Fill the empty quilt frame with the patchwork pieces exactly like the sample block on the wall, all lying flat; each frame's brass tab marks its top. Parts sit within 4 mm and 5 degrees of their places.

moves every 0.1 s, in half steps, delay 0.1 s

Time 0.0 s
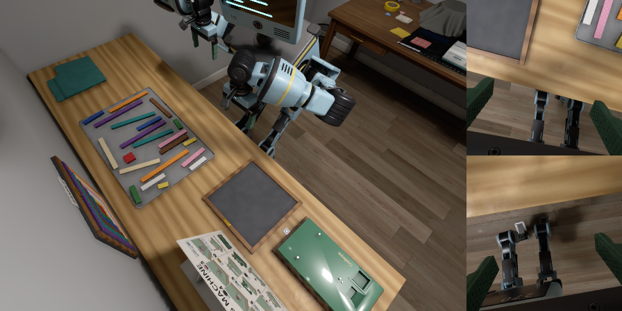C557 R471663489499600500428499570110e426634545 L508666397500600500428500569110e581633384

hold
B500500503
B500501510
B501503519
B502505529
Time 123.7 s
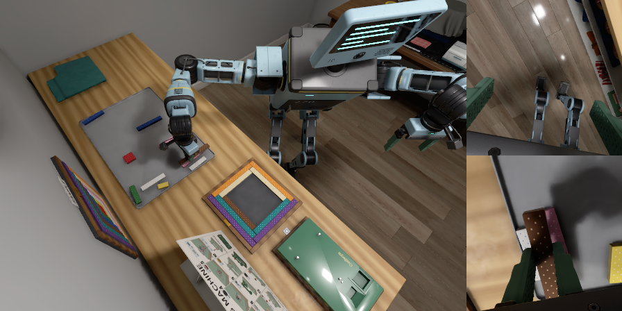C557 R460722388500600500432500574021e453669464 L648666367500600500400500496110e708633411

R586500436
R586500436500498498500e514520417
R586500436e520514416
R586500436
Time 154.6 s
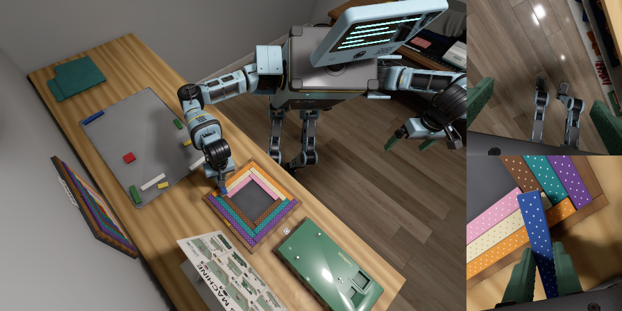C557 R493722361500600501409500459021e462678429 L648666367500600500400500496110e709633411

R583512426500466500500
R576514433498468500500
R562518446498474500500
R543518461498482500500
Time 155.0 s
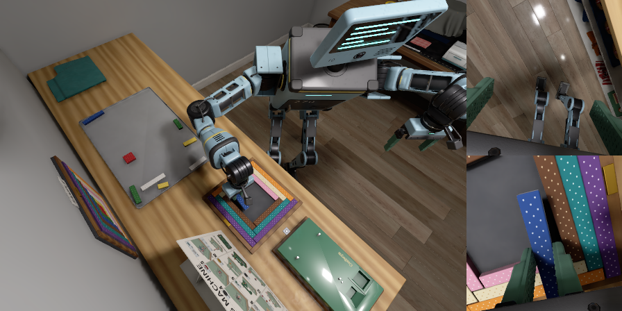C557 R512724344500600501423500436021e476682408 L648666367500600500400500496110e709633411

R526514476500490500500
R511510489500496500500
hold
hold
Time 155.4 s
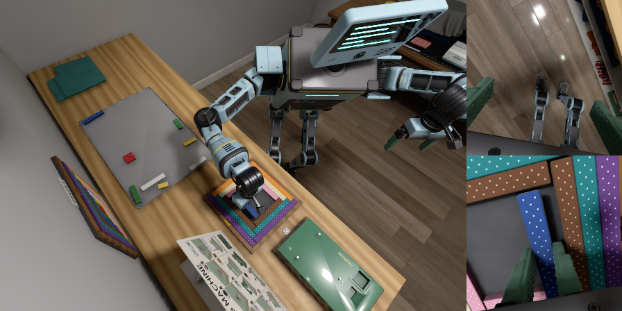C557 R517727339500600501428500431021e480683405 L648666367500600500400500496110e709633411

hold
R500500500
hold
R500506500
R500514500
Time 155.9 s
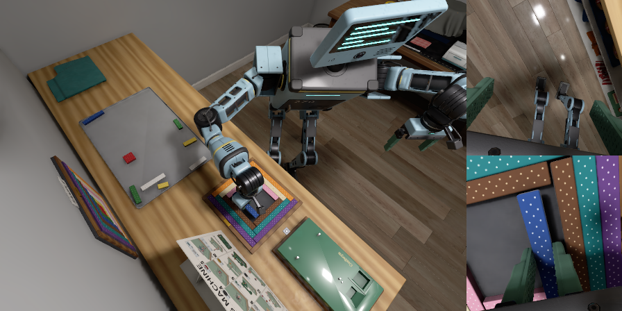C557 R517727339500600500428500431021e480683405 L648666367500600500400500496110e709633411

R500524500
R500526500
R500516500
hold
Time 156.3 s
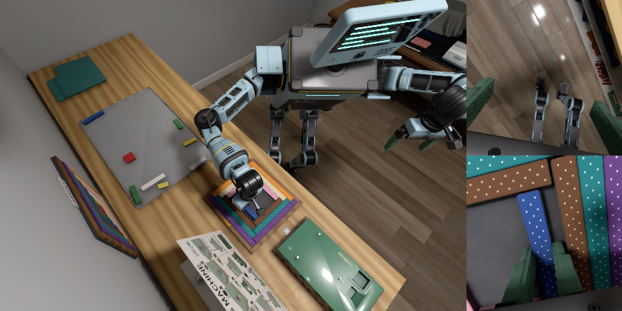C557 R517732339500600501428500431021e480685405 L648666367500600500400500496110e709633411

hold
R500500500500500500510
R500500500500500500507
hold
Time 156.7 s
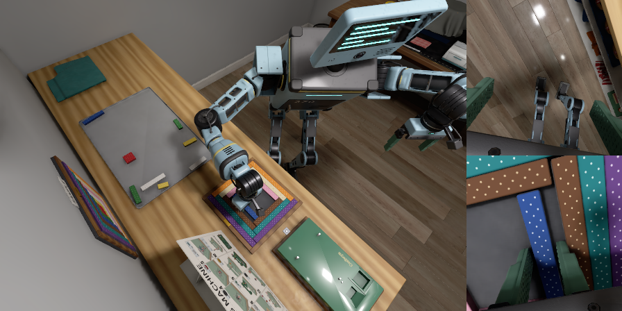C557 R517732340500600500428500431030e480685405 L648666367500600500400500496110e709633411

hold
R500500500498500502500
R500494500489500511500
R500488498479500521500
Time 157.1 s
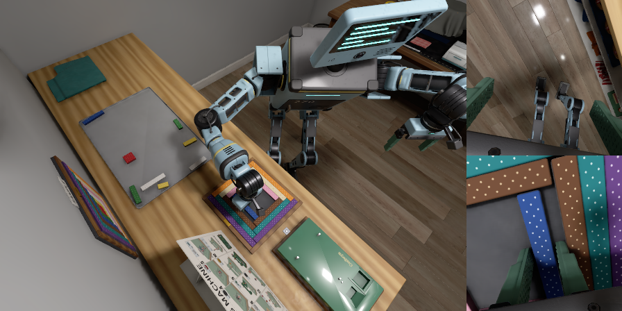C557 R517732339498600499428498431028e480685405 L648666367500600500400500496110e709633411

R493490490479500521500
R485496485487500515500
R483500485492500507500
R487502489
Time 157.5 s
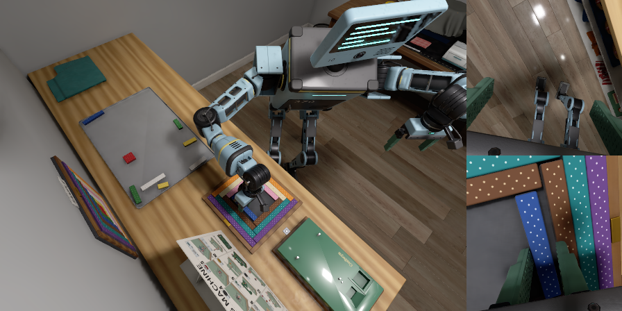C557 R515730337485598486429480432028e479684406 L648666367500600500400500496110e709633411

hold
hold
hold
R509488507509500491500
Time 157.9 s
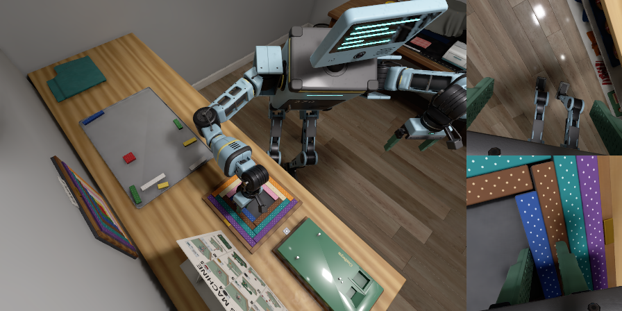C557 R514731336485598486429480432028e478684406 L648666367500600500400500496110e709633411

R513476515517500483500
R497470520517504481500
R474472526515510485500
R446476534511518489500e466484534
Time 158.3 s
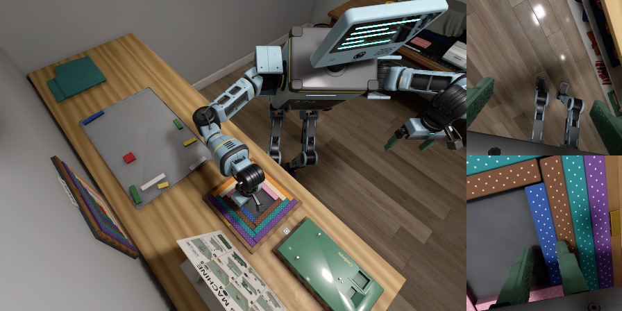C557 R514726340496600496426495433028e478683406 L649666367500600500400500496110e709633411

R427482541507524491500
R411488548502528496500
R405494551500530500500
R403498551500532500500
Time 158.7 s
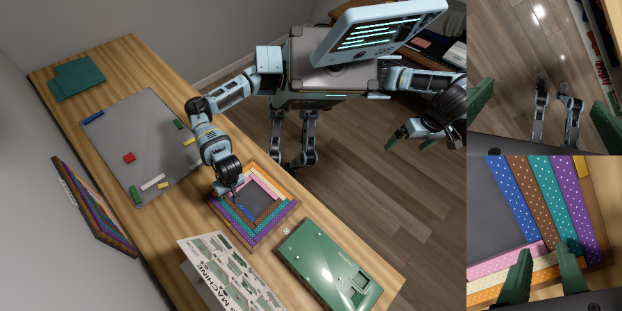C557 R498722349501600500415501447028e469680416 L648666367500600500400500496110e709633411

R403500551502532500500
R403500551502530500500
R403500551500530500500
R403500551500530500500
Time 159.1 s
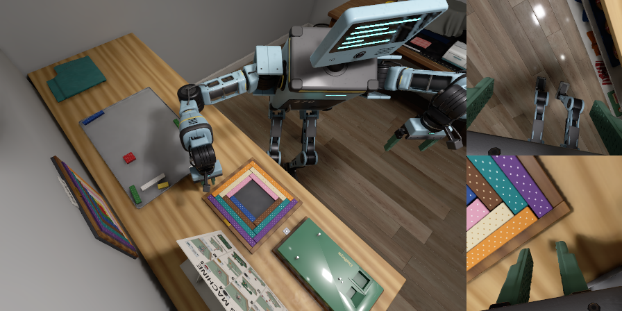C557 R478722360501600501405501468028e460678432 L648666367500600500400500496110e709633411

R403500551500530502500
R403500551500530502500
R401500553500532500500
R403500551500532500500
